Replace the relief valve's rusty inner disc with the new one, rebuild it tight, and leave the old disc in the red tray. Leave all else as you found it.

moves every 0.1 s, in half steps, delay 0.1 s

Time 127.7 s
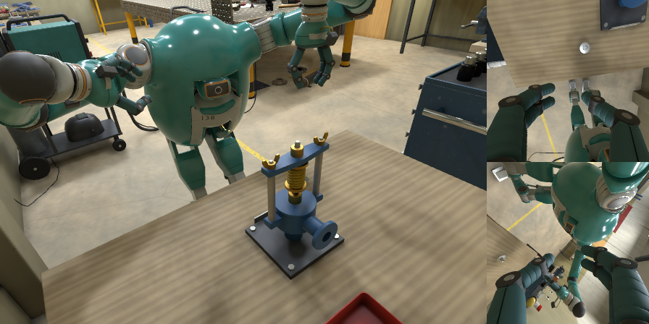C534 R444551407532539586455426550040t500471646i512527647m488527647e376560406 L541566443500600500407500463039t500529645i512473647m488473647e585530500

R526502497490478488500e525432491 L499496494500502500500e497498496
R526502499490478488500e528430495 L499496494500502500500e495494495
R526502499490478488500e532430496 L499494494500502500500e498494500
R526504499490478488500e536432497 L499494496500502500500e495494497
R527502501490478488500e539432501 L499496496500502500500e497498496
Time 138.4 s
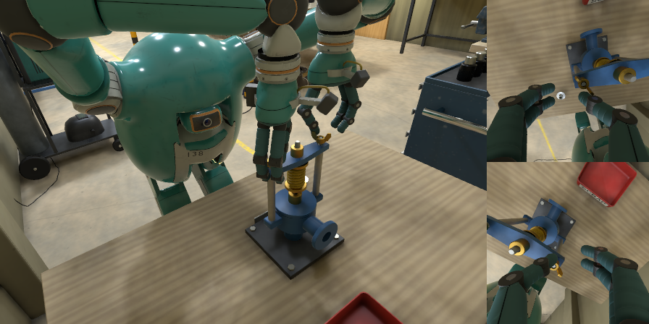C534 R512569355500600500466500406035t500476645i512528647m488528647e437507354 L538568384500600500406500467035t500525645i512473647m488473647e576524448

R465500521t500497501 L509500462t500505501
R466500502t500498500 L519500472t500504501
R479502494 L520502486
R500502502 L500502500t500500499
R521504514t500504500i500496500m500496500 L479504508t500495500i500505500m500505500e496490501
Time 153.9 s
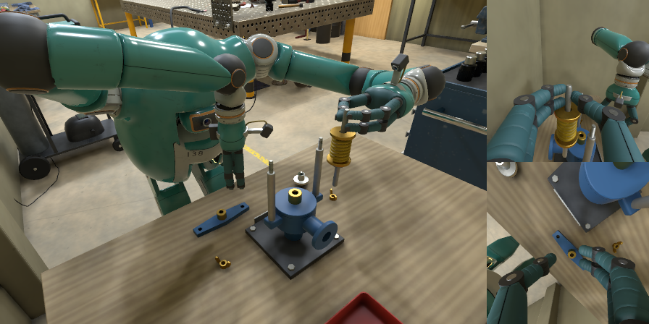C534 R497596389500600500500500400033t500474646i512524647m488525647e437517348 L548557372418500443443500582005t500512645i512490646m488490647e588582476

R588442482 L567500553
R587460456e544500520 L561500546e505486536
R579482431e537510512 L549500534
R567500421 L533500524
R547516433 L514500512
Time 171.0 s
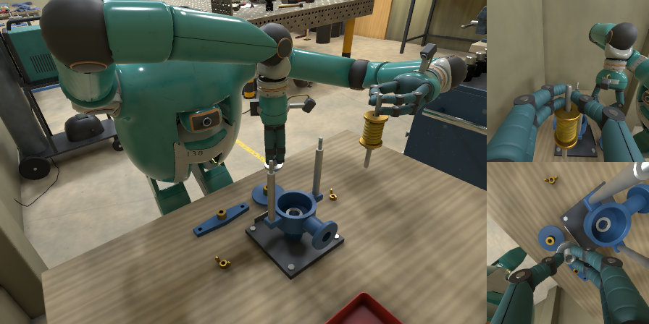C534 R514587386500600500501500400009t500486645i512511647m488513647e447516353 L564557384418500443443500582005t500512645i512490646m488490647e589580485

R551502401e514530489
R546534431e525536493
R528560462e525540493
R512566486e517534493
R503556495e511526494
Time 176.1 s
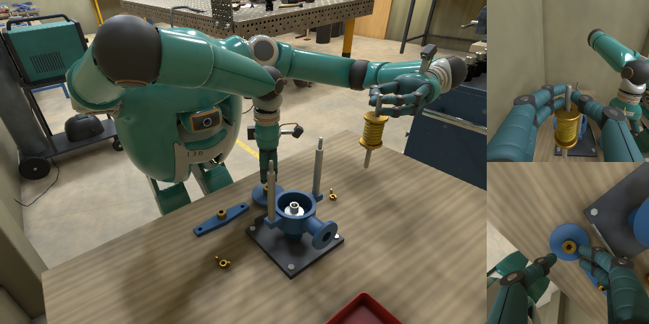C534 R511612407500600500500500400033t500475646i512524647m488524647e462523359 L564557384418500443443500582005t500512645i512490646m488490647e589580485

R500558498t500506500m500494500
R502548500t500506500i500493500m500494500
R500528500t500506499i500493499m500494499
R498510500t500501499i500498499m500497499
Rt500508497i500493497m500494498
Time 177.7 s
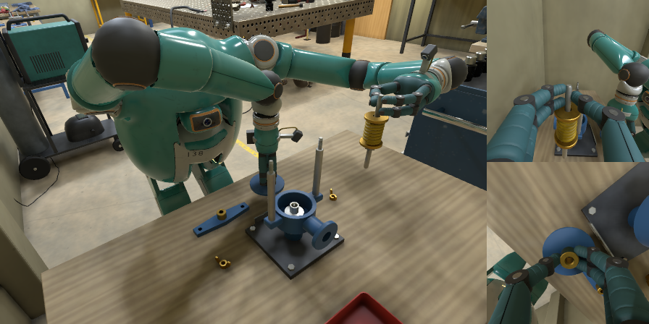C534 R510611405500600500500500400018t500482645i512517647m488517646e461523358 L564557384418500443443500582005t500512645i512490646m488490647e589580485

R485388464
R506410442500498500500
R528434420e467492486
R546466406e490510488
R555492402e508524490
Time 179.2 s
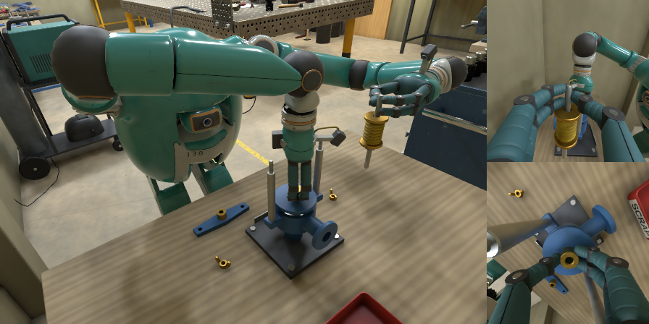C534 R523596370500600500501500400018t500482645i512517647m488518646e451524351 L564557384418500443443500582005t500512645i512490646m488490647e589580485

hold
R498498502
R498500502
R500504502
R500508502
R500508502
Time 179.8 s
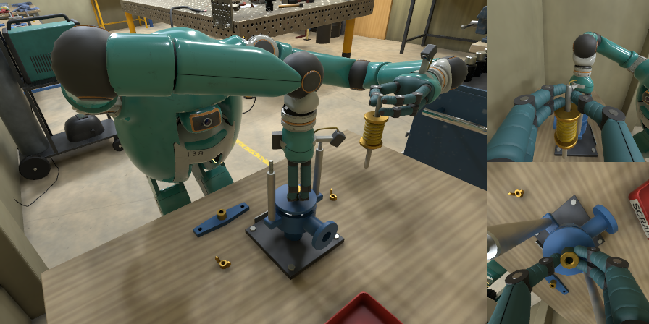C534 R523597371500600500501500400018t500482645i512517647m488518646e452524351 L564557384418500443443500582005t500512645i512490646m488490647e589580485

R498508500
R498508500
R498508500
R500506502
R500496500
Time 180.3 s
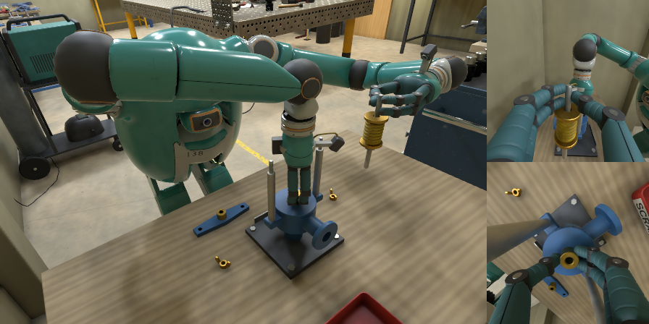C534 R523599371500600500501500400018t500483645i512517647m488518646e452526350 L564557384418500443443500582005t500512645i512490646m488490647e589580485

hold
hold
hold
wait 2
R498498502t500515494i500486495m500487495
R498502502t500506498i500494498m500495498
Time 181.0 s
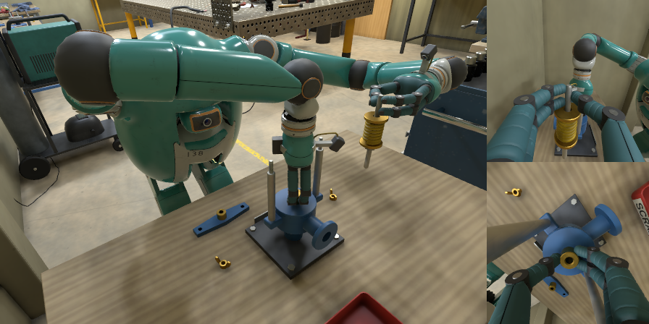C534 R523599371500600500501500400018t500482645i512517647m488518646e452526350 L564557384418500443443500582005t500512645i512490646m488490647e589580485

Rt500499500i500501500m500501500
R500496500t500498500i500502500m500502500
R500474500t500497500i500503500m500503500
R498448502t500497500i500504500m500504500
R486440521t500494500i500507500m500506500 L498498500
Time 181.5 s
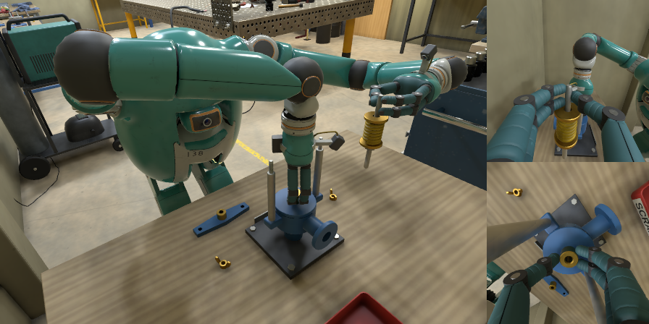C534 R523597371500600500501500400023t500479645i512520647m488520646e452525351 L564557384418500443443500582005t500512645i512490646m488490647e589580485

R469448542t500498500i500502500m500501500 L496498499
R449468566e473462507 L488498492t500489495m500508497
R434492581i500498500e470464505 L481498487
R417516566500502500500 L472498481
R406534542 L460498473
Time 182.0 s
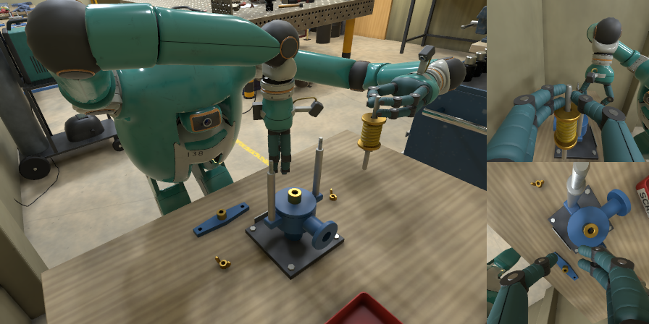C534 R513587384500600500501500400030t500476645i512523647m488522646e446516352 L562557382418500443443500582005t500512645i512490646m488490647e588580484

R399550512 L450500462
R401560492 L443496457
R412572486e442524472 L439498454
R429578489e461530477 L435498455
R456570494e487532482 L430500464
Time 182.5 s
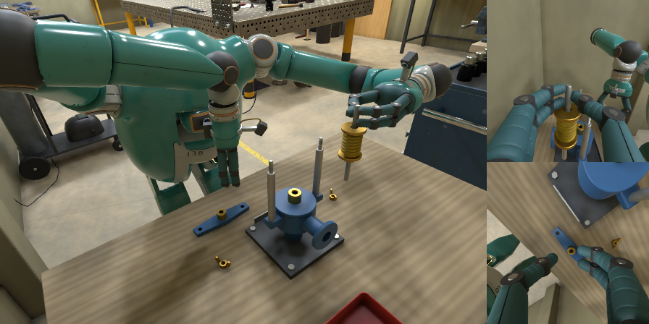C534 R488601387501600500500500400029t500476645i512523647m488522646e430518345 L548557372417500444444500583005t500512645i512490647m488490647e587582476

R481554497e504526489 L430498474
R494532501 L433502492
L441502509
R500500500 L451500519e503496514
L465502519e503494516
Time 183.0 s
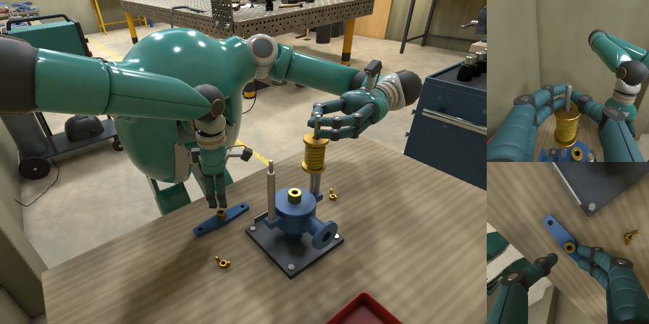C534 R481613386500600500500500400029t500476645i512523647m488522646e429523342 L530558367417500444444500583005t500512645i512490646m488490647e586584470

L478502514
L487502508
hold
hold
hold
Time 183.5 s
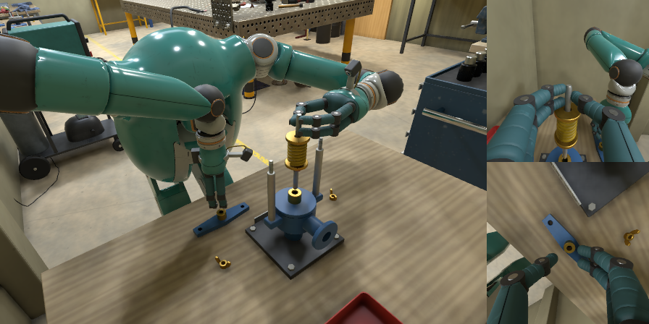C534 R481613386500600500500500400029t500476645i512523647m488522646e429523342 L524558370418500443443500582005t500512645i512490646m488490647e587583473

L500500502
L498504502
L498508502500500498500
L498510500
L498510500
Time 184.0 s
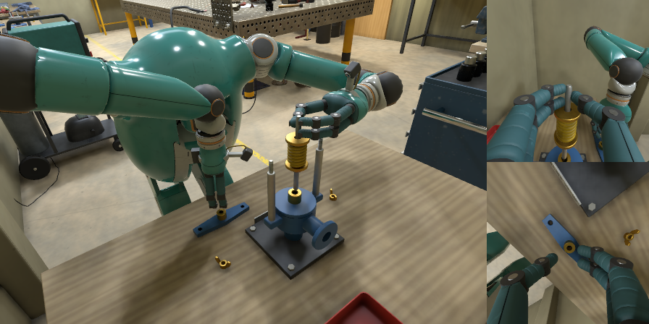C534 R481613386500600500500500400029t500476645i512523647m488522646e429523342 L524560371418501443443501582005t500512645i512490646m488490647e587584474

L498510500
L500510500
L500510500
L500506502
hold
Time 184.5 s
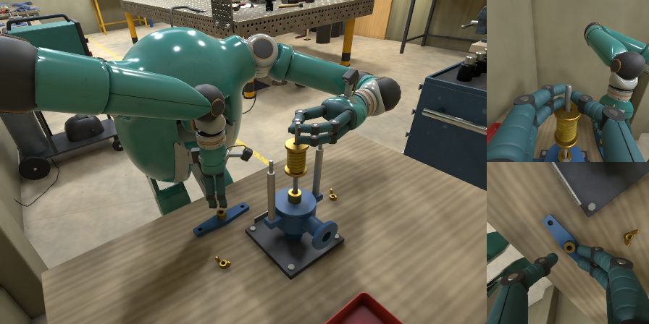C534 R481613386500600500500500400029t500476645i512523647m488522646e429523342 L524563371418501443443500582005t500512645i512490646m488490647e586586474

hold
R500526498 L500512500
R498552498500498502500t500504500i500495500m500496500 L500528498
R498558498t500505500 L500534498
R500548500t500505500i500495500m500495500 L500528500
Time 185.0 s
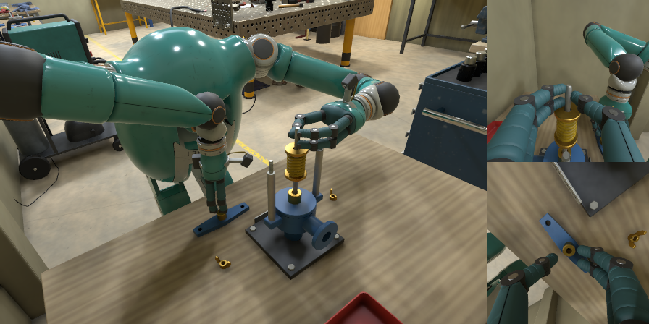C534 R481620386499600500501500400025t500478645i512520647m488520646e432529341 L524567371418501443443500582005t500512645i512490647m488490647e585589475

R498528500t500505500i500494500m500495500 L498524502
Rt500505500i500495500m500495500 L498520500t500492497i500506498m500506498
R500500500t500499500i500500499m500495500 L500512500t500497499i500502499m500502499
Rt500504498i500496498m500498499 Lt500501500i500499500m500499500
Rt500511495i500490496m500493497 Lt500502500i500498500m500498500
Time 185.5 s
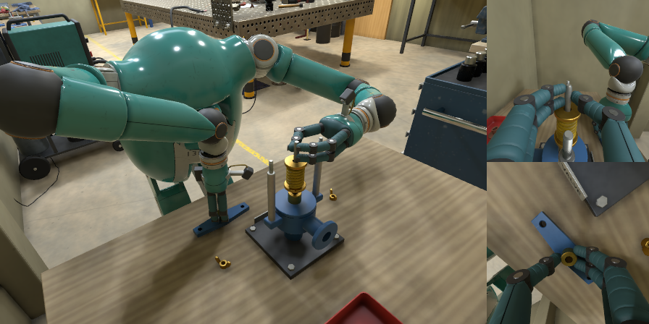C534 R481625386500600500501500400017t500482646i512517647m488516647e433531340 L524572371418500443443501582006t500512645i512489647m488489647e584591475

Rt500515494i500488496m500491496 Lt500503500i500497500m500497500
Lt500504500i500496500m500496500
Lt500506500i500493500m500492500
Rm500491497 Lm500494500
hold
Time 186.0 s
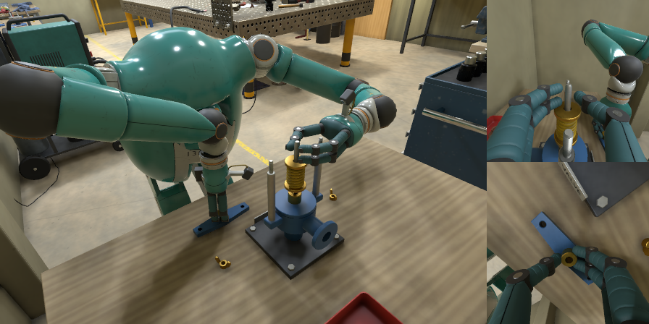C534 R481625386500600500501500400014t500484645i512515646m488515646e433531340 L524572371418501443443501582021t500519646i512482647m488482647e584591475

hold
R502472500 L521486514t500501500
R504440499e479458510 L544472531e512480532
R511408502i500489496m500489496e473442517 L570472548e512478553
R515390503t500515494i500488496m500488495e473440519 L586480559502500502500e505494558
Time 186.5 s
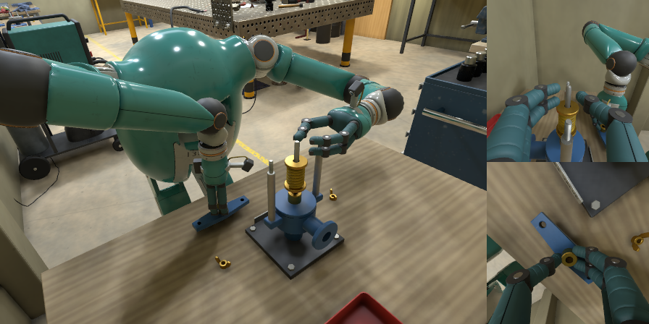C534 R482617386500600500501500400014t500484645i512515646m488515646e431527341 L530569375418501443443501582023t500521646i512481647m488480647e585590479

R521380502t500517493i500486495m500486495e474442523 L584500562514496497500e504484564
R523382502t500518492m500486494e478448524 L569522556529492493500e508454568
R523382502e484452523 L542534543554486484500
R521382502i500486494e488456525 L522542531575482478500
R522384500500502500500e493458526 L510546523583478475500
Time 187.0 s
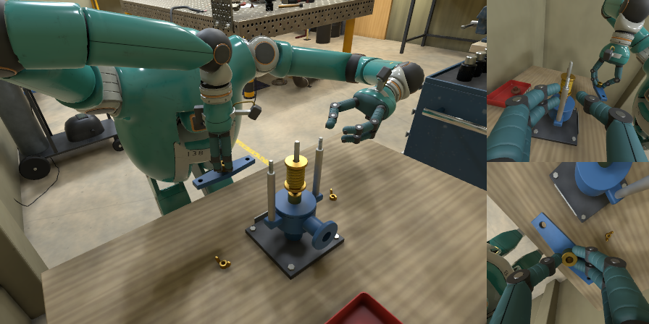C534 R487585387500600500501500400013t500484645i512515647m488515646e425513347 L548573389423525441436482575024t500521646i512480647m488480647e588578496

R528388497e501462526 L508552519583476475500
R543394490e519468527 L508554519580470473500
R560408481e537478526 L508556519576462470500
R582436469e559490524 L504558520568452463500
R596466458e575504521 L501558518561446458500
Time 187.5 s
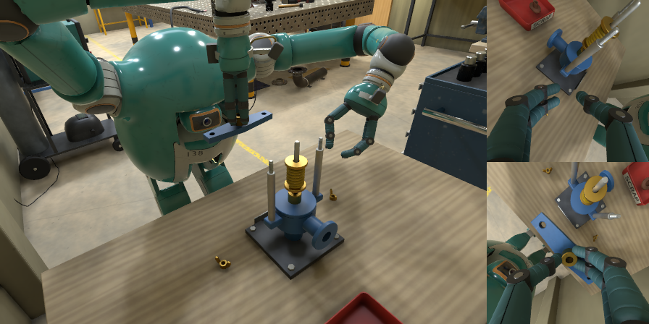C534 R498558384500600500500500400013t500484645i512515646m488515646e428504354 L550589395452579462413460529024t500521646i512480647m488480647e590555491

R601490453e581514518 L503556516559444457500
R595504452e576522517 L503558514555444457500
R573512456e557522512 L502568510544454463500
R544516463e533520504 L500580510534466473500
R520508478e510510500 L499574506518482487500
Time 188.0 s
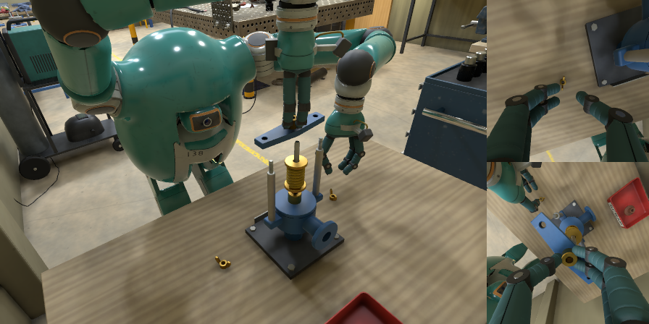C534 R521558372499600501500501400013t500484645i512515646m488515646e448508359 L552607399496600494404495472024t500521646i512480647m488480647e590553470

L499560504
R500498500 L500534502
L500512500500500500500
hold
hold
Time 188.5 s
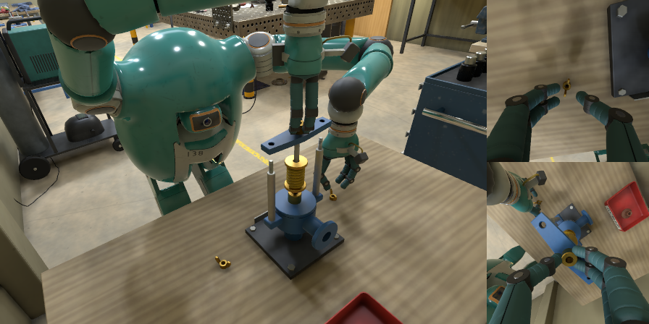C534 R523559371499600500500500400013t500484645i512515646m488515646e449509359 L552618400500600500406500467024t500521646i512480647m488480647e589559465

R500498500
R500500502496502499500
R498504502493502497500
R498506502495502497500
R500508500
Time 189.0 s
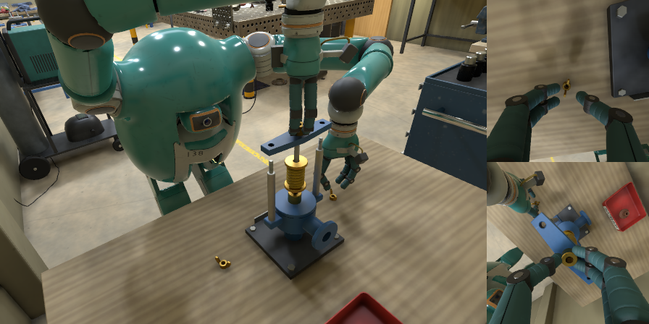C534 R523560371501600497499497400013t500484645i512515646m488515646e449509359 L552618400500600500406500467024t500521646i512480647m488480647e589559465

R500510498
R500510500
R500508500
R500508500
R498508500
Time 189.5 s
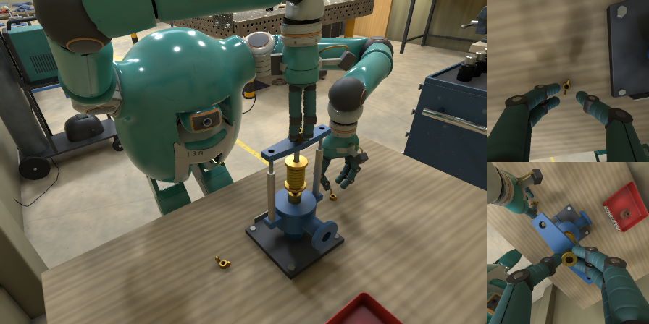C534 R523563371501600497499497400013t500484645i512515646m488515646e449510358 L552618400500600500406500467024t500521646i512480647m488480647e589559465

R498510500m500485493
R500510500
R500510502
R500508502
R500508500
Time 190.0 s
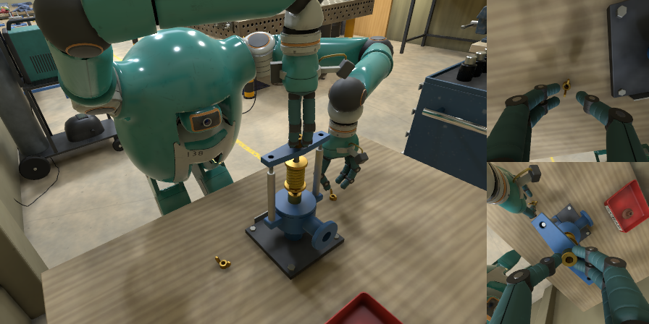C534 R523566371501600497499497400013t500484645i512515646m488515646e449511357 L552618400500600500406500467024t500521646i512480647m488480647e589559465

R500508500
R500510500
R500510500
R498508500
R498508500
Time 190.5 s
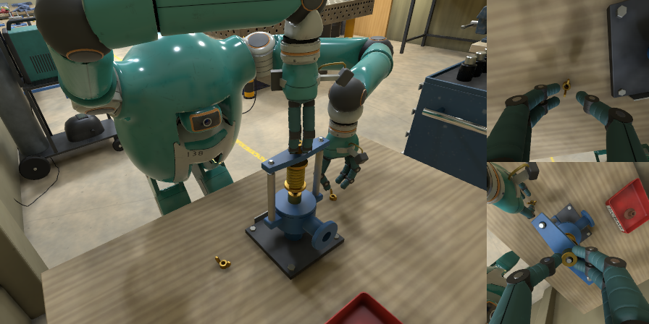C534 R523569371501600497498497400013t500484645i512515646m488515646e449512356 L552618400500600500406500467024t500521646i512480647m488480647e589559465

R500508500
R500508500
hold
R500500500
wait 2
R500502500t500512495i500490497m500489496
Rt500504499i500497499m500497499
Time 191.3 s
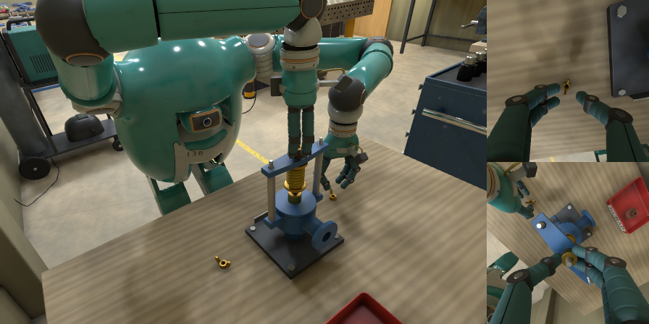C534 R523571371501600497498497400015t500483645i512515647m488515646e449513355 L552618400500600500406500467024t500521646i512480647m488480647e589559465

Rt500499500i500501500m500501500
R500496500t500498500i500502500m500502500
R500472500t500497500i500503500m500503500
R494448499t500501500i500499500m500499500e494476513
R463448486500504500500t500499500i500502500m500501500e461472499
R431462468500510500500m500502500e429480480
R404482454502512500500t500498500e407490468
